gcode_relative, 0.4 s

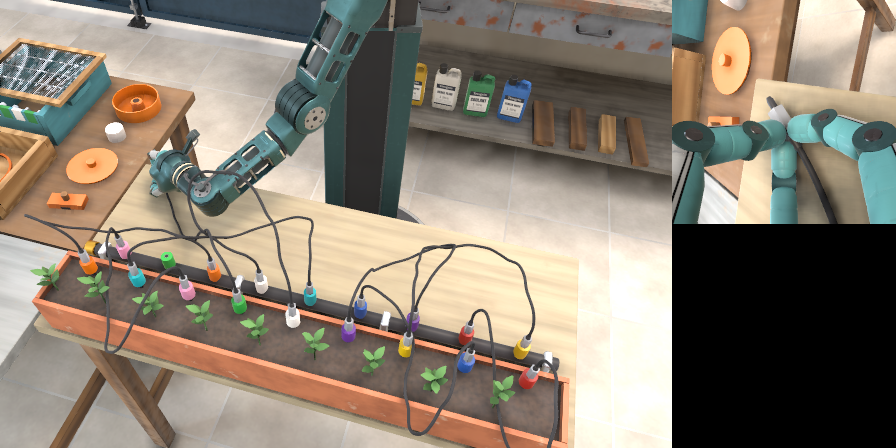R 180 -495 18, -53 -54 -65, 46 46 -76, 5, tips 0 -8 146, 11 6 148, -11 6 148. Base. Camera 1106 -78 982, -63 0 -78, 0 100 0

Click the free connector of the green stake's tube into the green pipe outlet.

G91 G1 X-0.1 Y-0.4 Z-2.2 A0.0 B0.0 C0.0 S20.6
M100 (thumb) 0.0 4.4 -1.3
M100 (index) -7.9 -5.0 -8.3
M100 (middle) 8.1 -5.1 -9.0
